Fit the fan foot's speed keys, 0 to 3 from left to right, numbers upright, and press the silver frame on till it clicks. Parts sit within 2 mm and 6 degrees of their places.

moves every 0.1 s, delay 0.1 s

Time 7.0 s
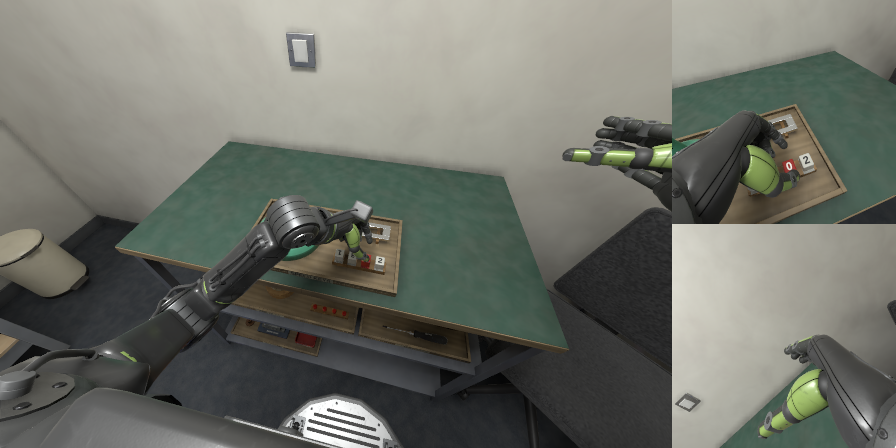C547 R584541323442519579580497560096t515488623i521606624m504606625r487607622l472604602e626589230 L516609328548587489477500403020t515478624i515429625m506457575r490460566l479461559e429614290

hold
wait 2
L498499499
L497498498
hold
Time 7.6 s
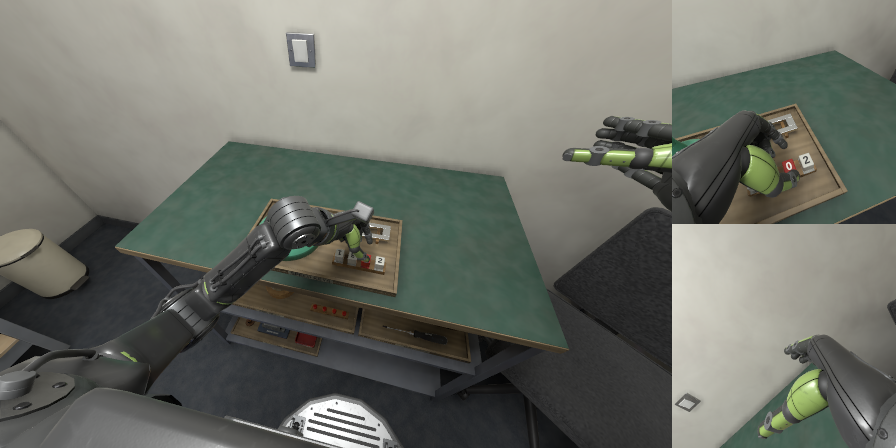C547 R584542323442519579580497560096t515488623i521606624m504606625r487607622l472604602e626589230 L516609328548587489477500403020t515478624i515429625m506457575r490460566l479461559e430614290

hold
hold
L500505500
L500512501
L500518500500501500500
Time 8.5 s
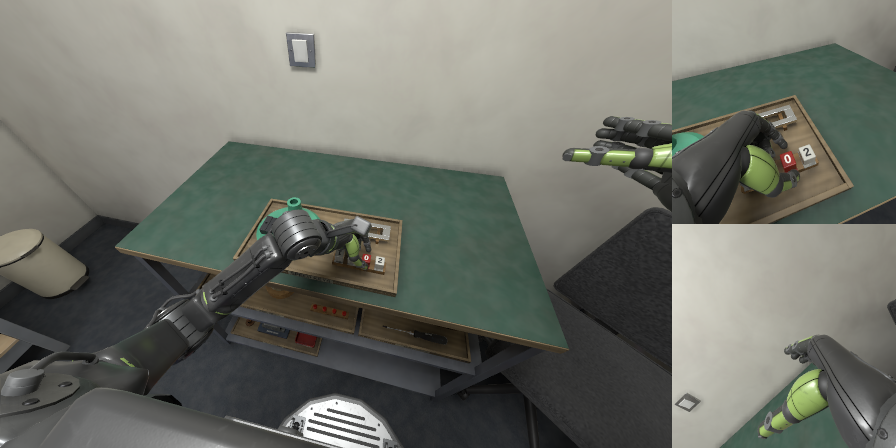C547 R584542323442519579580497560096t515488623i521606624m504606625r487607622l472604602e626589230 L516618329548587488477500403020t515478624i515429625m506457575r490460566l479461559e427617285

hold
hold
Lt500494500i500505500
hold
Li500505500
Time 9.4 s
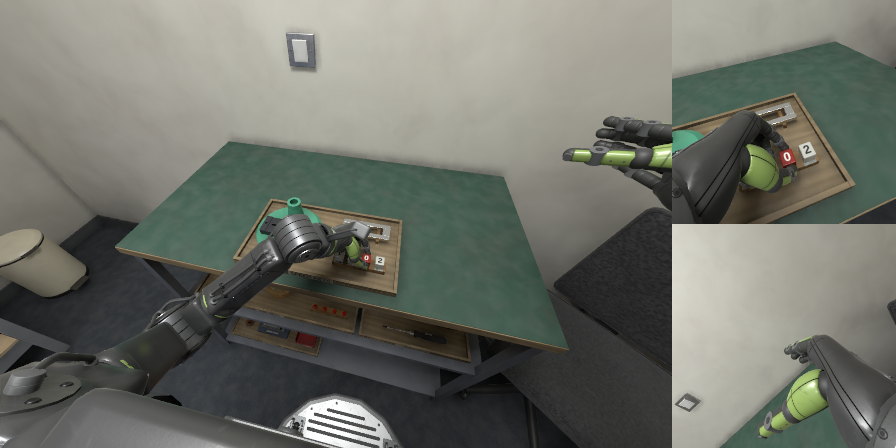C547 R584542323442519579580497560096t515488623i521606624m504606625r487607622l472604602e626589230 L516619328548587488477500403010t515471625i515435626m506457575r490460566l479461559e427618284

Lt500491497i501510497m500500498r500500498l500499498
Lt501484495i502515495m500500497r500500497l501500497
Lt502483494i503516494m500500497
L499498499t502482494i503517494m500500497r500500497l501499497
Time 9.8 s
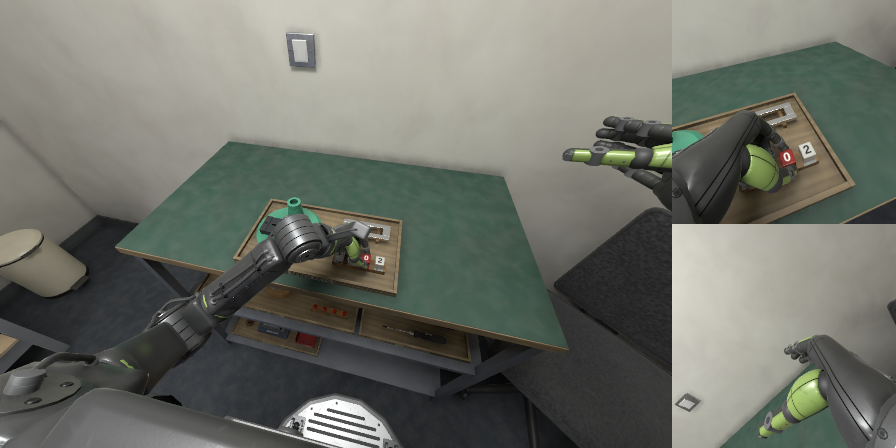C547 R584542323442519579580497560096t515488623i521606624m504606625r487607622l472604602e626589230 L517619328548587488477500403008t515470624i515437625m506457572r490460564l479461557e427618284

L499491499m500500497r500500497l501500498
L498482500t501483495m500500497l500500498
L496471501m500500497r500500497l500500498
L491463502
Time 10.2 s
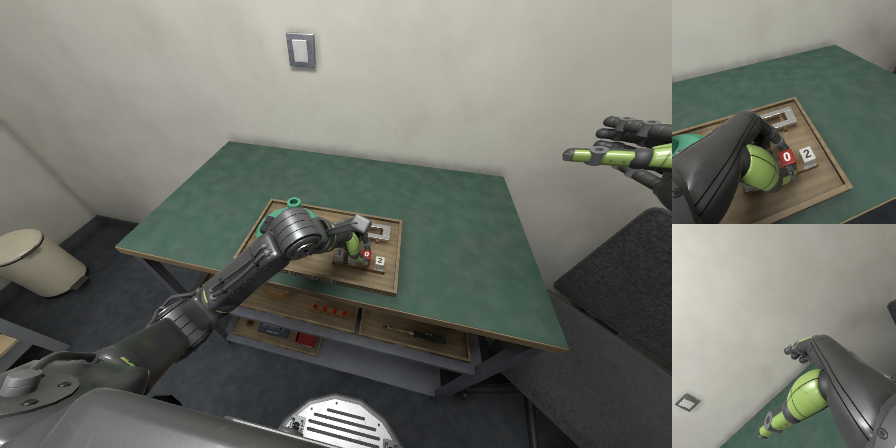C547 R584542323442519579580497560096t515488623i521606624m504606625r487607622l472604602e626589230 L516614329548587488477500403008t515470624i516437625m507457569r490460561l479461555e428617286

L478463507m500500497r500499497l500499498
L464469513
L454482518t502483495m500500497r500499498l500499498
L450492520
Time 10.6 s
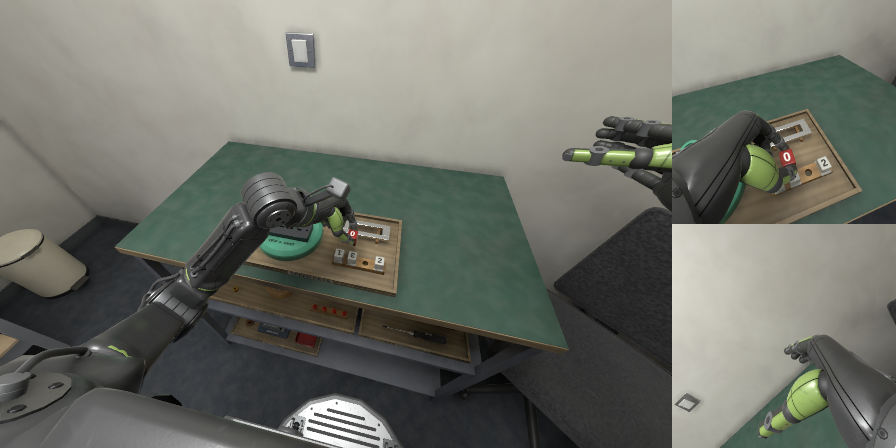C547 R584542323442519579580497560096t515488623i521606624m504606625r487607622l472604602e626589230 L505600333548587489477500403008t515470624i516437625m507457566r490459558l479460552e424610292

L449498520
L449499520m500499498r500499499l500499499
L449499521
L449499520
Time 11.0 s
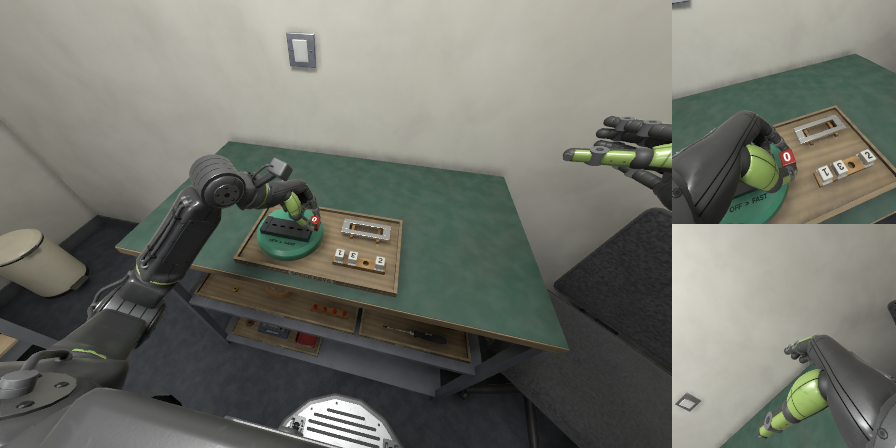C547 R584541323442519579580497560096t515488623i521606624m504606625r487607622l472604602e626589230 L484600342548587488477500403008t515470624i516437625m507456564r490459557l478459551e409606287

L452500519500499500500r499499499
L456501517
L465504514
L473507510
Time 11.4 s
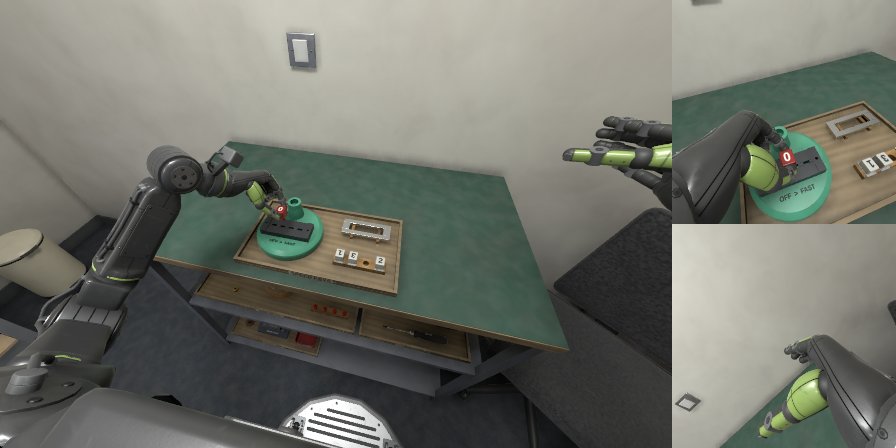C547 R584542323442519579580497560096t515488623i521606624m504606625r487607622l472604602e626589230 L464601350548587489477500403008t515470624i516437625m507456563r490458556l478458551e398602281

L485509505
L494510501
L499506500
hold
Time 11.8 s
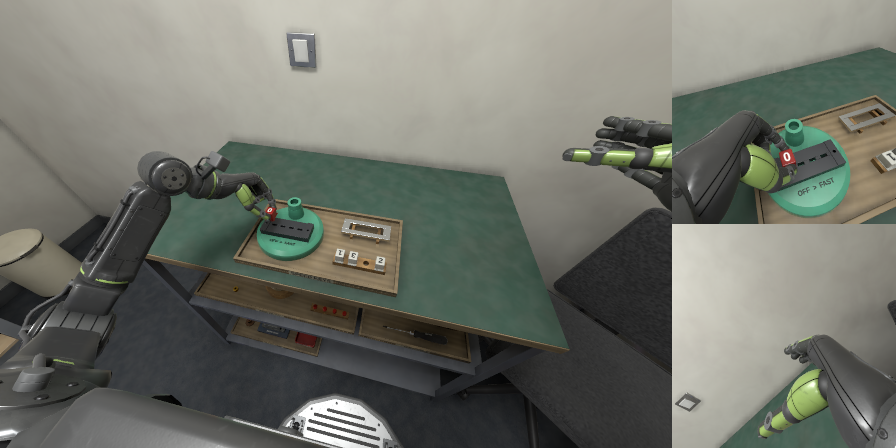C547 R584541323442519579580497560096t515488623i521606624m504606625r487607622l472604602e626589230 L459605352548587488477500403008t515470624i516437625m507456563r490458556l478458551e395601278

hold
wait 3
L501499499
hold
hold
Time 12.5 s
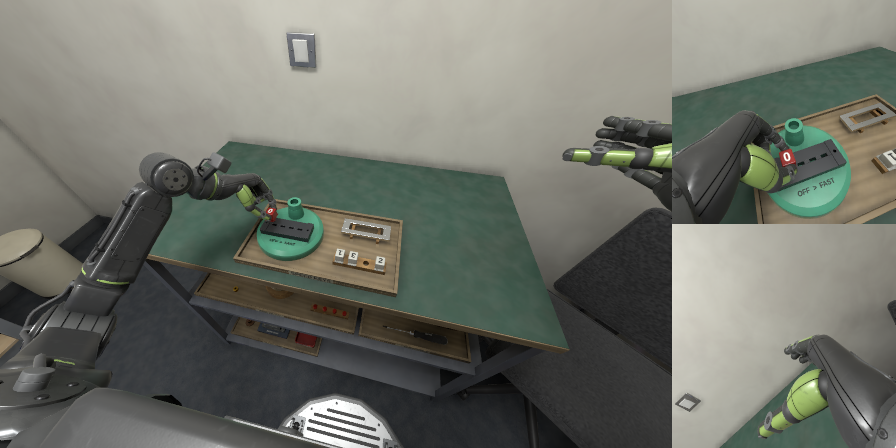C547 R584541323442519579580497560096t515488623i521606624m504606625r487607622l472604602e626589230 L459605352548587488477500403008t515470624i516437625m507456563r490458556l478458551e396602278

hold
L500500499501499499500
L500502500502499499500
L500504500501499500500
L500505499
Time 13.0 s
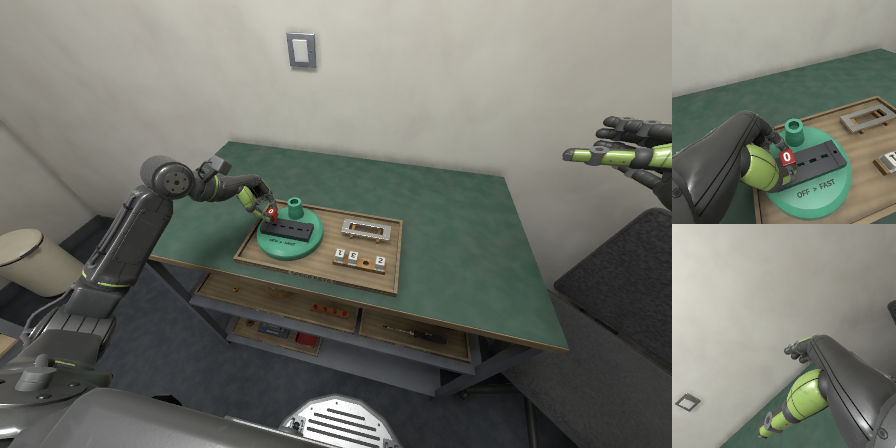C547 R584541323442519579580497560096t515488623i521606624m504606625r487607622l472604602e626589230 L459606352549587490478501402008t515470624i516437625m507456563r490458556l478458551e396602277

L500507499
L500506499
L499504499
L499503499
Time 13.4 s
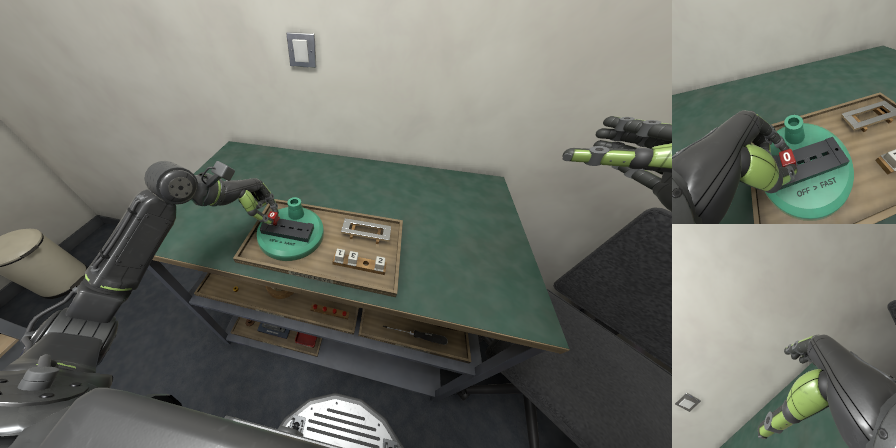C547 R584542323442519579580497560096t515488623i521606624m504606625r487607622l472604602e626589230 L459609352548587490479501402008t515470624i516437625m507456563r490458556l478458551e396603276

L500502499
L500503499
L500504499
L500504499
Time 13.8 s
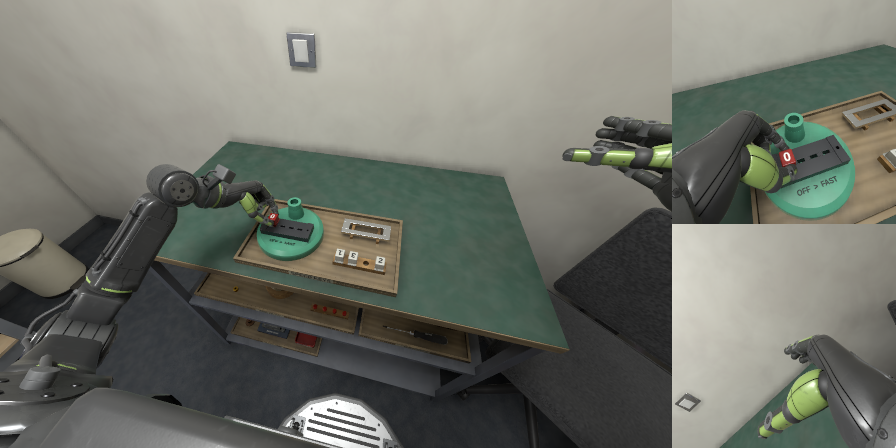C547 R584541323442519579580497560096t515488623i521606624m504606625r487607622l472604602e626589230 L459610352548587490479501402008t515470624i516437625m507456563r490458556l478458551e396604275

L500504499
L500504499
hold
L500500499
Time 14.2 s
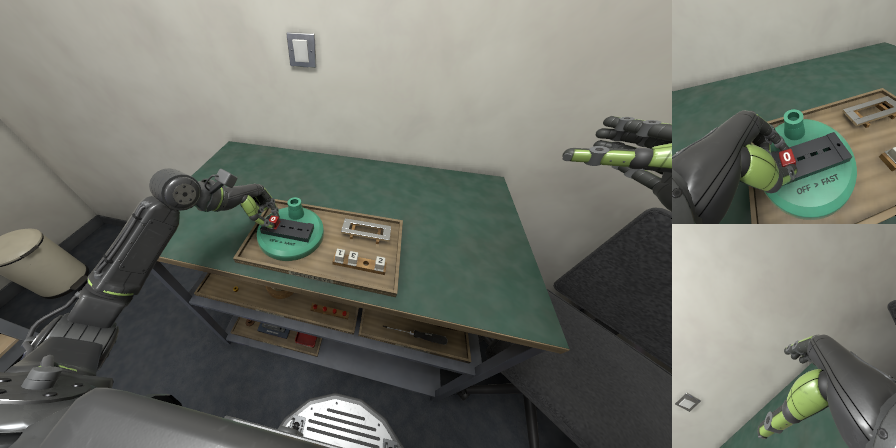C547 R584541323442519579580497560096t515488623i521606624m504606625r487607622l472604602e626589230 L459612352548587490479501402008t515470624i516437625m507456563r490458556l478458551e396605274

hold
L500500499
Lt502487496i502513496
Lt501496499i501504499
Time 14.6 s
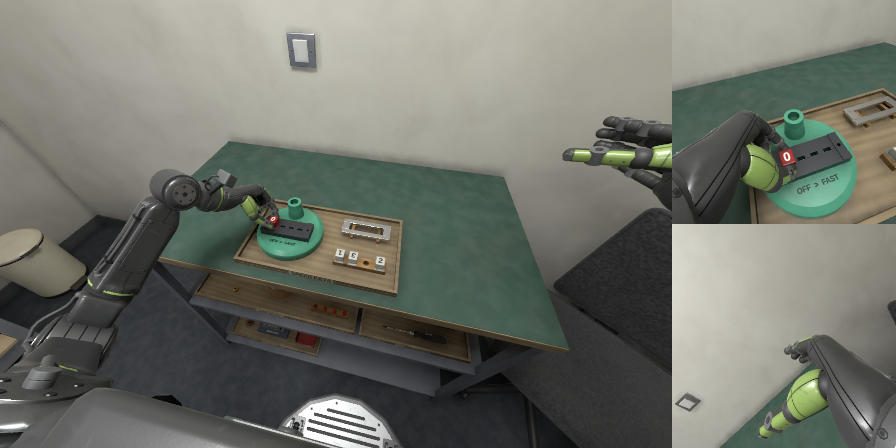C547 R584541323442519579580497560096t515488623i521606624m504606625r487607622l472604602e626589230 L459612352548587490479501402008t515470624i516437625m507456563r490458556l478458551e396605274

Lt500501500i500499500
Lt500503500i500497500
Lt500505500i500495500
Lt500507500i500493500m500501505r500500503l500502504
Lm500501506r500501504l500501503
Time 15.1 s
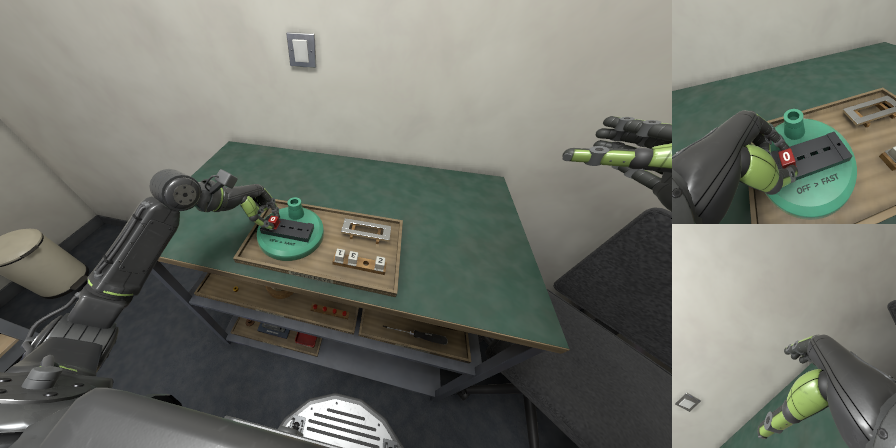C547 R584541323442519579580497560096t515488623i521606624m504606625r487607622l472604602e626589230 L459613352548587490479501402013t515473624i516434625m507456563r490458556l478458551e396605274

Lt500503500m500500506r500502507l501502506
Lm500500506r500500504
Lm500500505r500500504l500500503
L499497499i500501500m500500504r500500502l500500502
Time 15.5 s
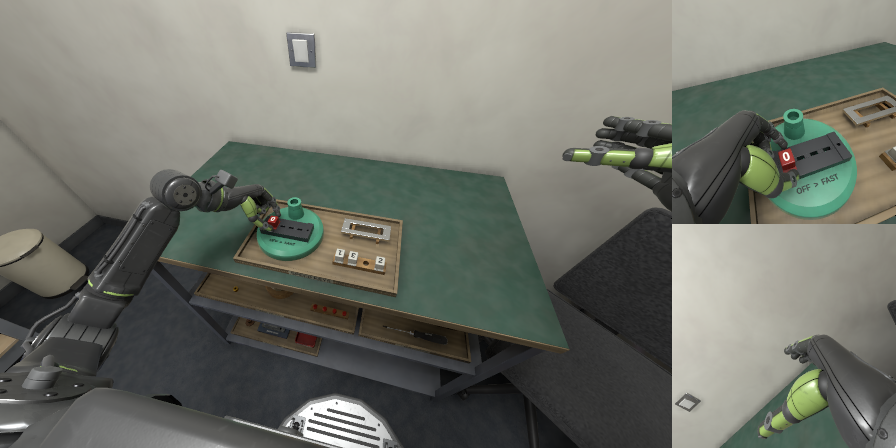C547 R584541323442519579580497560096t515488623i521606624m504606625r487607622l472604602e626589230 L459613352548587490479501402020t515478624i516428625m507456570r490459562l478460556e396605274

L499491499r500500502
L501484499501502500500r500500502
L507480496504513501500l501500501
L514480493508525503500r500501501
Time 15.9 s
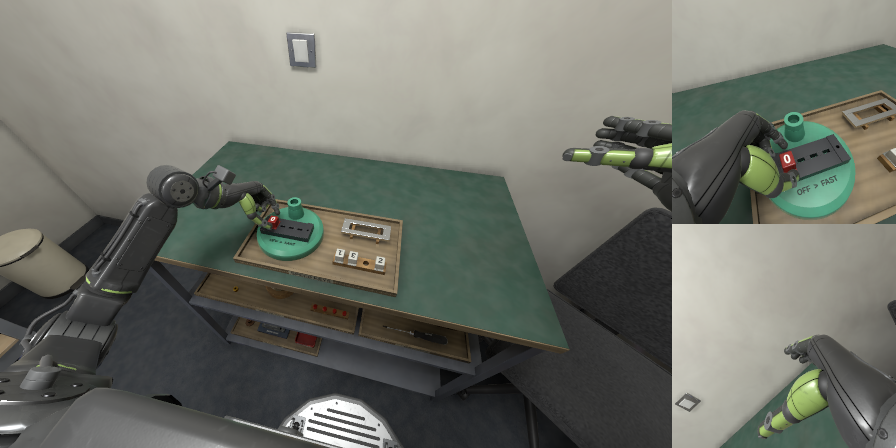C547 R584541323442519579580497560096t515488623i521606624m504606625r487607622l472604602e626589230 L459609352548587490478501402020t515478624i516429625m507456574r490459565l478460558e396604275

L519485492510531505500
L522492490511534506500l500500501
L521496490512535506500
L519497490513535507500
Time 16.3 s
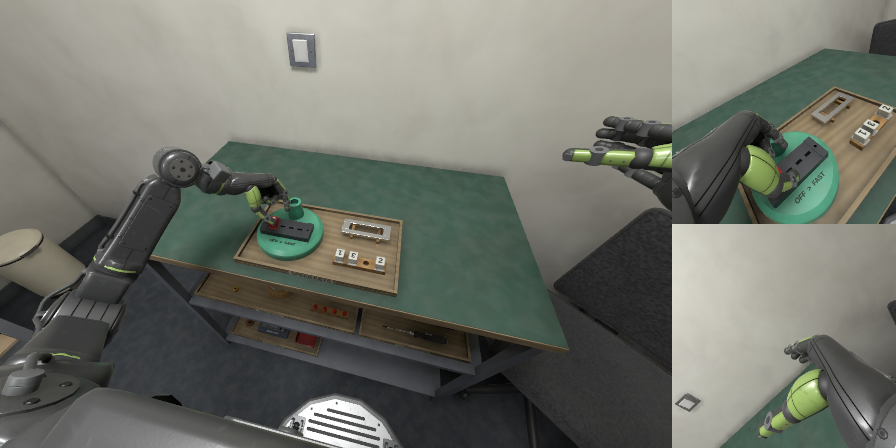C547 R584542323442519579580497560096t515488623i521606624m504606625r487607622l472604602e626589230 L466604349536592484439510421020t515478624i516429625m507456574r490460566l479460559e398600283

L519498490513534507500
L518498490513534507500
L517499490512534508500
L517499490511534508500
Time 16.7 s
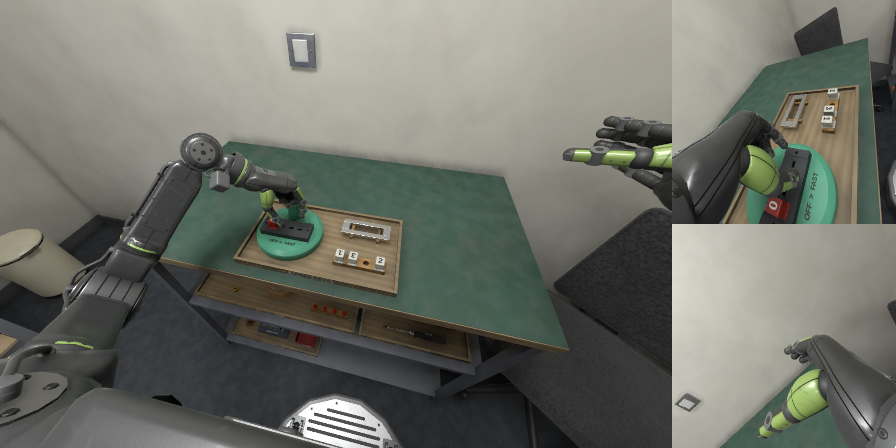C547 R584541323442519579580497560096t515488623i521606624m504606625r487607622l472604602e626589230 L474603345518597487408512464020t515478624i516429625m507456574r490460566l478460560e405597292

L517499491510534508500
L516498491509534507500
L515498490508534507500e518482521
L516499490507535507500e512473521
